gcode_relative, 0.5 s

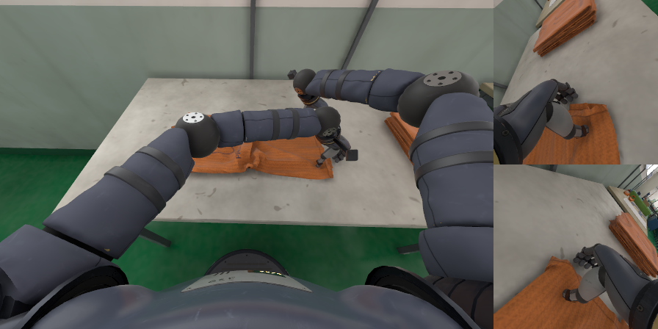R 684 -271 18, -1 3 -100, 35 -94 -3, 63, tips 15 8 125, 21 85 125, 4 86 125, -13 86 122, -28 88 110. L 469 -291 17, -1 3 -100, -35 94 4, 63, tips 15 -8 124, 21 -85 125, 4 -86 125, -13 -86 122, -27 -85 110. Base. Head 0 55. Camera 122 0 493, 57 0 -82, 0 -100 0

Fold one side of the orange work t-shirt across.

T1 G91 G1 X0.3 Y0.2 Z-2.3 A0.0 B0.0 C0.0 S60.3
T1 M100 (thumb) -0.6 3.2 -1.0
T1 M100 (index) 0.0 -2.5 0.0
T1 M100 (middle) 0.0 -2.6 0.0
T1 M100 (ring) -0.1 -2.2 -0.1
T1 M100 (little) 0.0 -1.6 0.0
T2 G91 G1 X0.0 Y0.0 Z-1.2 A0.0 B0.0 C0.0 S59.7
T2 M100 (thumb) 0.2 -3.3 0.0
T2 M100 (index) 0.0 3.8 -0.2
T2 M100 (middle) 0.0 2.6 -0.1
T2 M100 (ring) 0.0 2.5 0.0
T2 M100 (little) 0.0 2.0 -0.2
